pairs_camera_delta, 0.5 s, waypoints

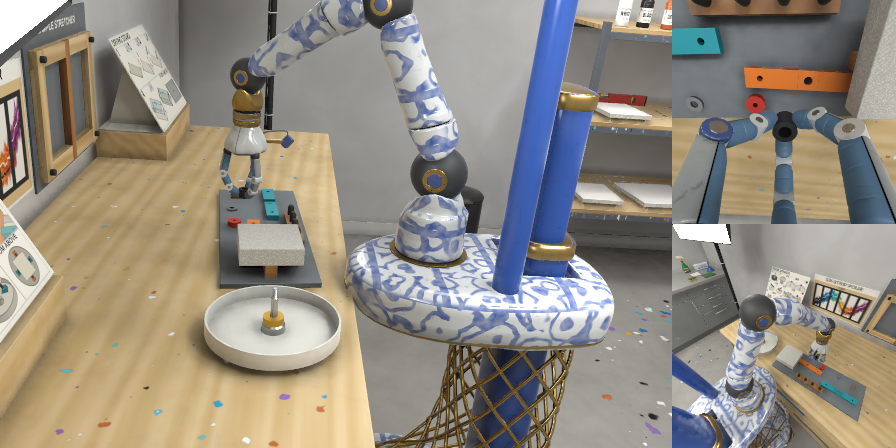R -202 -74 1455, -8 92 38, -36 32 -87, 17, tips 0 -16 145, 15 9 145, -14 8 146. Base. Camera 1475, 8 -92 -38

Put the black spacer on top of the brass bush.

position x=+49 y=+67 z=-175 rotation rx=-0.3 ry=+0.1 rz=-0.5 grip=-15 thumb thumb_x=+0 thumb_y=+19 thumb_z=-11 index index_x=-23 index_y=-14 index_z=-16 middle middle_x=+24 middle_y=-14 middle_z=-17 | base forward=+0 left=+0 turn_left=+0.0
